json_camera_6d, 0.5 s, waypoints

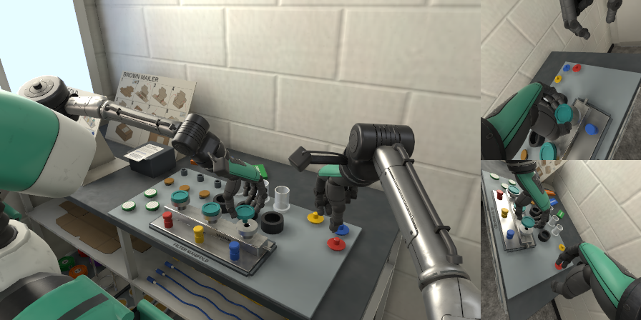R 164 104 622, 3 89 46, -9 -45 89, 34, tips 15 22 124, 24 71 126, 6 72 125, -10 40 66, -22 39 60. L 11 110 752, 2 89 45, -90 21 -38, 38, tips 15 -19 124, 21 -72 125, 3 -72 125, -12 -66 122, -28 -68 110. Base. Camera 564, -2 -89 -45
{"right": {"position": [0.164, 0.104, 0.622], "rotation": [-0.995, 0.069, -0.069, -0.093, -0.451, 0.887], "gripper": 0.034, "thumb": [0.015, 0.022, 0.124], "index": [0.024, 0.071, 0.126], "middle": [0.006, 0.072, 0.125], "ring": [-0.010, 0.040, 0.066], "little": [-0.022, 0.039, 0.060]}, "left": {"position": [0.011, 0.110, 0.752], "rotation": [0.430, 0.401, -0.809, -0.903, 0.211, -0.376], "gripper": 0.038, "thumb": [0.015, -0.019, 0.124], "index": [0.021, -0.072, 0.125], "middle": [0.003, -0.072, 0.125], "ring": [-0.012, -0.066, 0.122], "little": [-0.028, -0.068, 0.110]}, "base": [0.000, 0.000, 0.000]}

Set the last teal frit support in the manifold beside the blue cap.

{"right": {"position": [0.164, 0.104, 0.622], "rotation": [-0.995, 0.069, -0.069, -0.093, -0.452, 0.887], "gripper": 0.034, "thumb": [0.015, 0.023, 0.124], "index": [0.024, 0.071, 0.125], "middle": [0.006, 0.071, 0.125], "ring": [-0.010, 0.040, 0.066], "little": [-0.021, 0.039, 0.060]}, "left": {"position": [0.014, 0.114, 0.757], "rotation": [0.430, 0.400, -0.810, -0.903, 0.211, -0.375], "gripper": 0.023, "thumb": [0.015, -0.030, 0.122], "index": [0.021, -0.067, 0.124], "middle": [0.004, -0.067, 0.124], "ring": [-0.012, -0.066, 0.122], "little": [-0.028, -0.068, 0.110]}, "base": [0.000, 0.000, 0.000]}
